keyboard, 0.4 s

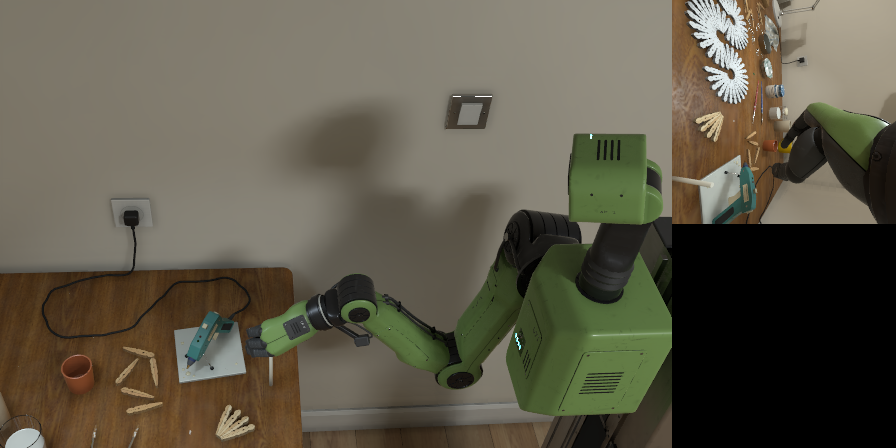R -77 1189 925, -55 70 46, -69 -8 -71, 15, tips 15 25 124, 15 68 125, 6 43 75, -10 40 66. Camera 1400, 4 69 72, 100 -6 0

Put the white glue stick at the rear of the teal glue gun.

> d35 f67 w15 i7 q3 j3 x1
